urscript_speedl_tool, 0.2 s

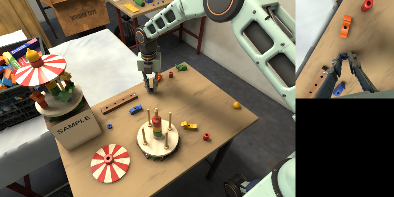R -26 622 622, 0 100 0, 99 0 -13, 20. Base. Camera 656, -5 75 66, 100 7 0

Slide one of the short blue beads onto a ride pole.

speedl(in_tool([-0.078, 0.068, -0.124, 0.00, 0.00, -0.04]), a=5)
rq_move(237)
set_base([0.000, 0.000, 0.00])
